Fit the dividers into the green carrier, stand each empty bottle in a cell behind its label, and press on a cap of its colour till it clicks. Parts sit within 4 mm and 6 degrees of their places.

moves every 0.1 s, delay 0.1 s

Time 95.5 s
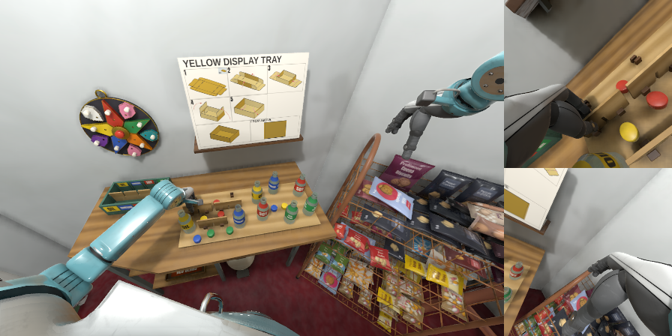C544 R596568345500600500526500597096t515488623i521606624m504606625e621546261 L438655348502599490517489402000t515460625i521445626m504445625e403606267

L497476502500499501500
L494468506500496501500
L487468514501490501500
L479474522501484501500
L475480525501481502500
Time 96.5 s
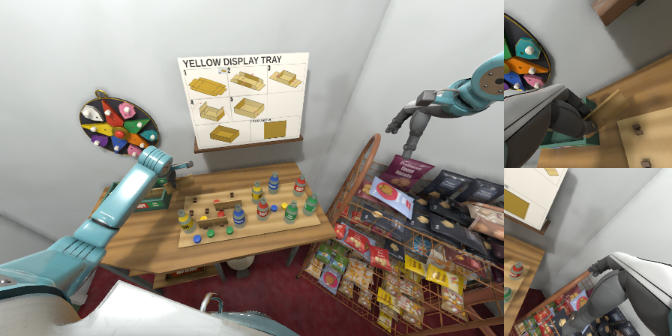C544 R596568345500600500526500597096t515488623i521606624m504606625e621546261 L419634363501600494558494419000t515460625i521445626m504445625e405602280

L464494506501480502500e499495507
L463496503501481502500
L463497500502481502500
L464498498502481503500
L464498497502481503500
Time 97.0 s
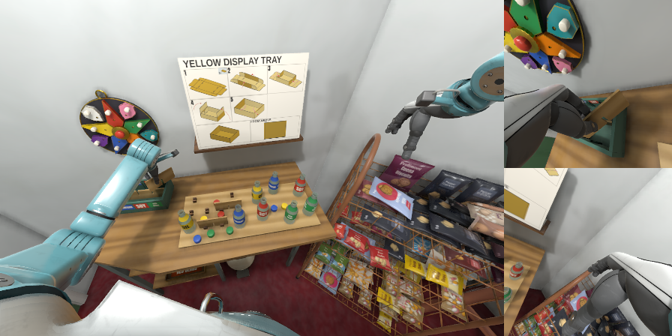C544 R596568345500600500526500597096t515488623i521606624m504606625e622546261 L398632365499600497585499447000t515460625i521445626m504445625e404599283

L464499496501481502500
L464500495501481502500
L464500494501481503500
L464499494502481503500
L464499494502481502500
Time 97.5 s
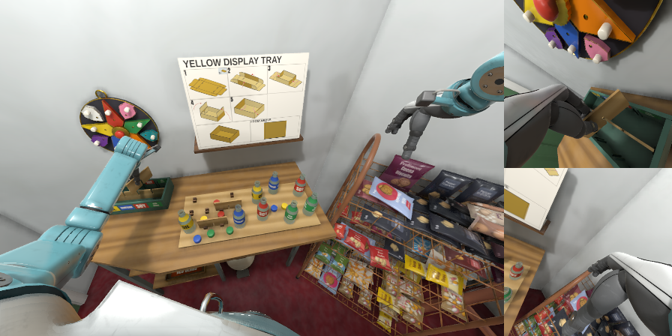C544 R596568345500600500526500597096t515488623i521606624m504606625e622546261 L379631363496600498598503479000t515460625i521445626m504445625e402597286

L464500494502481502500
L465502495501481502500
L469509495501483502500
L474515496501486502500
L484517497501492502500
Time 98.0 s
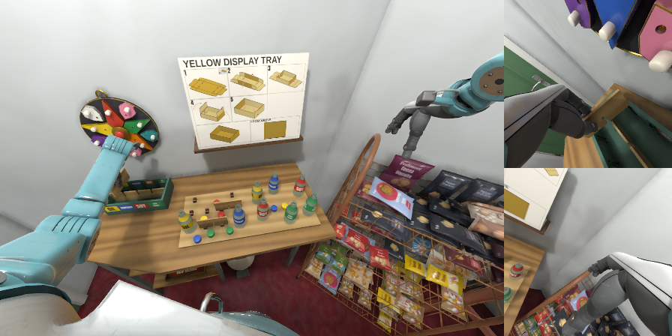C544 R596568345500600500526500597096t515488623i521606624m504606625e622546261 L362635360494600499599506511000t515460625i521445626m504445625e403593291

L494513499500497501500
L499508500
hold
L501500500
hold
